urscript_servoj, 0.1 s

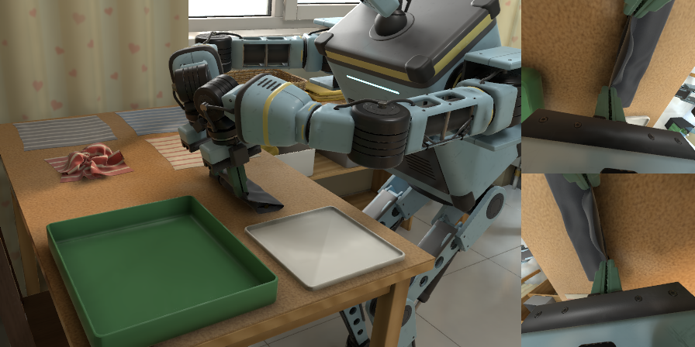R joints 124 27 -90 87 103 -95 -28, 518 -115 42, -26 2 -97, 97 -1 -26, 2. L joints 121 7 -86 72 98 -100 -25, 524 4 43, -26 2 -97, -97 1 26, 2. Torso joints 279. Base. Camera 1028 847 506, -50 -77 -40, -85 53 5
servoj([2.1612, 0.4629, -1.5767, 1.5263, 1.7914, -1.6607, -0.4864]) # right
rq_move(251) # right
servoj([2.1095, 0.1241, -1.4932, 1.2505, 1.7130, -1.7431, -0.4405]) # left
rq_move(250) # left
set_torso([0.279])
set_base([0.000, 0.000, 0.0000])

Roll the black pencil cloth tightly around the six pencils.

servoj([2.1518, 0.4618, -1.5803, 1.5228, 1.7817, -1.6533, -0.4899]) # right
rq_move(254) # right
servoj([2.0946, 0.1222, -1.4977, 1.2433, 1.7009, -1.7329, -0.4480]) # left
rq_move(255) # left
